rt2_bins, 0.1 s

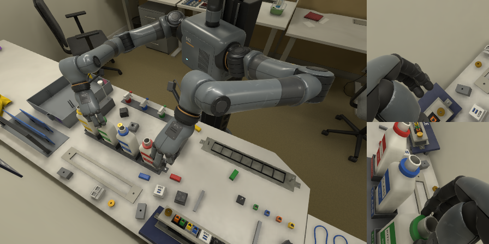R 654 -10 193, 0 -2 -100, 26 96 -2, 33, tips 17 22 123, 26 72 124, 6 71 124, -13 42 57. L 548 357 314, -1 0 -100, -98 -19 1, 54, tips 17 -11 124, 27 -82 125, 6 -82 125, -13 -40 67. Base. Camera 668 582 794, -37 -48 -79, -79 62 0

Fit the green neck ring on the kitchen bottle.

0 128 128 128 128 128 128 206 128 127 128 128 129 129 128 129 129 128 129 127 128 128 128 128 128 128 110 128 128 128 128 128 128 128 128 128 128 128 128 128 128 128
